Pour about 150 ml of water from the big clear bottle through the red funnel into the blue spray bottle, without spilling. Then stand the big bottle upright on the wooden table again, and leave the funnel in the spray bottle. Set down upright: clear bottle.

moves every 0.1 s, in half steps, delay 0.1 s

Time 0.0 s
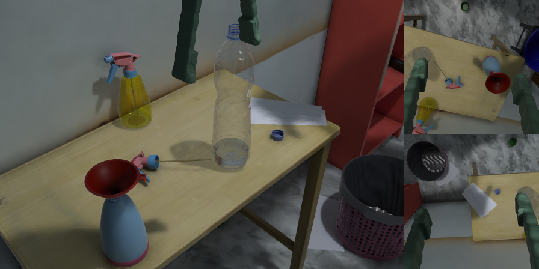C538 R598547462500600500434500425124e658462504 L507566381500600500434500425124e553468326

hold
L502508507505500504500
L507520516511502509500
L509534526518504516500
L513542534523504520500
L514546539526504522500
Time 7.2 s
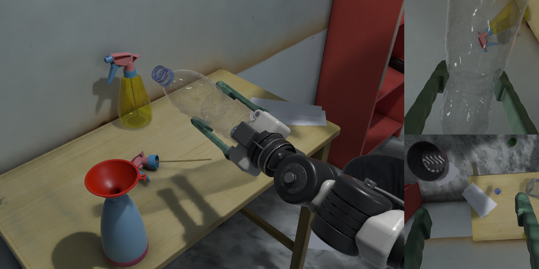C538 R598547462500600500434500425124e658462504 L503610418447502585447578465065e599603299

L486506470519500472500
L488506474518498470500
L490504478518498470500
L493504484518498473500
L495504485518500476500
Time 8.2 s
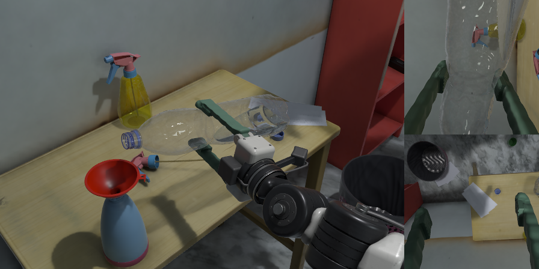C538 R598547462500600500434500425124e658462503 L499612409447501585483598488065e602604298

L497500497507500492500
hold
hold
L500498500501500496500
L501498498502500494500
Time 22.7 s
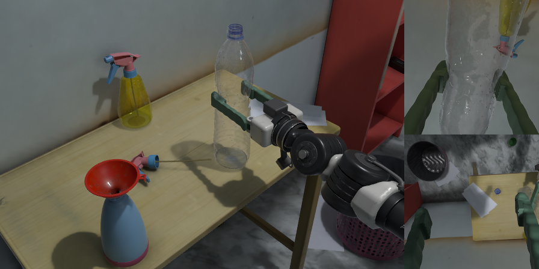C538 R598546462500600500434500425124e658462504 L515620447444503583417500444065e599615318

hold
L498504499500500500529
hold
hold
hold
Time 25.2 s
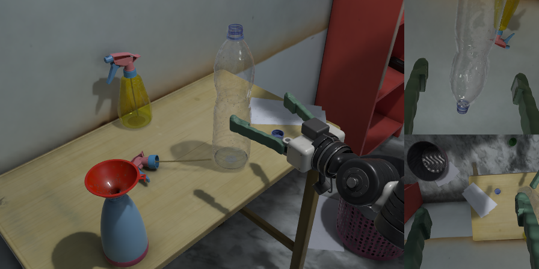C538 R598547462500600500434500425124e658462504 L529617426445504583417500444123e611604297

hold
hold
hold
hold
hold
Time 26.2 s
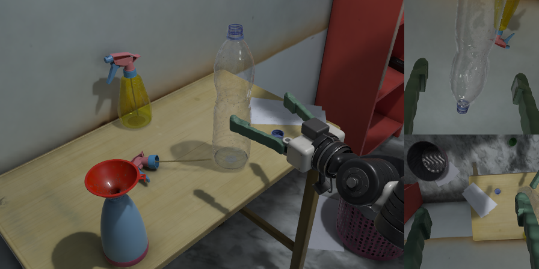C538 R598547462500600500434500425124e658462504 L529617426445504583417500444123e611604297

done
